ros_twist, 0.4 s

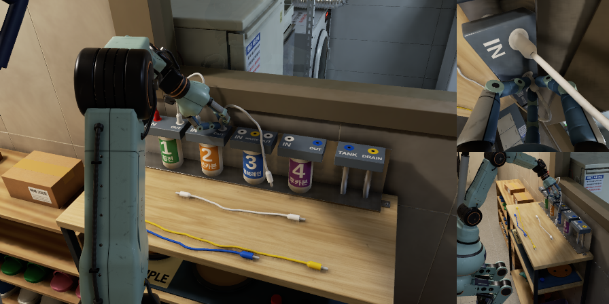R 580 64 176, 44 -45 -78, 59 -51 63, 10, tips 0 -12 144, 11 6 146, -12 6 146. Base. Camera -277 -303 718, 76 31 -57, 34 -94 -5

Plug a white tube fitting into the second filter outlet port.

twist: {linear: {x: -0.001, y: -0.001, z: 0.012}, angular: {x: 0.07, y: 0.10, z: 0.15}}
gripper: {position: 0.016}
thumb: {thumb_x: 0.000, thumb_y: -0.054, thumb_z: 0.027}
index: {index_x: 0.077, index_y: 0.043, index_z: 0.047}
middle: {middle_x: -0.076, middle_y: 0.044, middle_z: 0.048}
cmd_vel: {linear: {x: 0.000, y: 0.000}, angular: {z: 0.000}}
